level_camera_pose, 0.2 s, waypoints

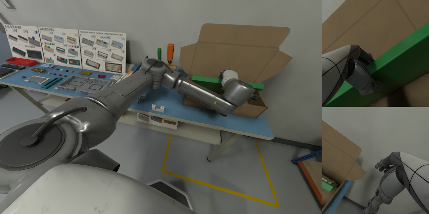R 597 77 371, 4 99 17, 25 -17 95, 104, tips 9 -10 133, 25 112 135, 6 113 135, -11 113 131. L 356 364 505, 15 82 56, -21 58 -79, 30, tips 15 -29 134, 25 -75 135, 7 -75 135, -11 -76 131. Base. Camera 483, 0 74 67, 100 0 0
R649519343504599517525483595104t500500500i500500500m500500500r500500500 L589591376515582556479558421030t500500500i500500500m500500500r500500500 B500500500

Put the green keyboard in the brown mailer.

R649519343504598517525483595104 L588593375517574565481568429015t503460482i498523493m499511496r500506499
